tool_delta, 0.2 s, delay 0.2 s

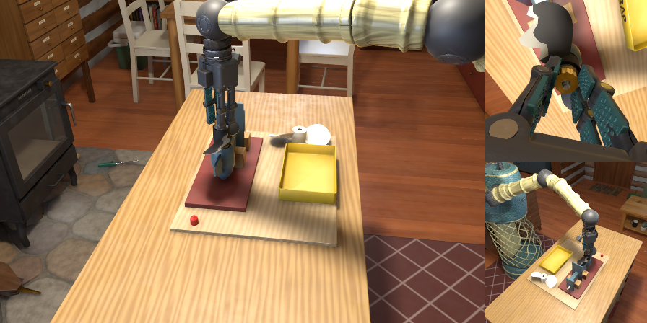R -63 516 1003, 0 100 0, 67 0 -75, 25. Camera 720, -1 54 84, 100 2 0

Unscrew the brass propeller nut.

R500500499500500402475
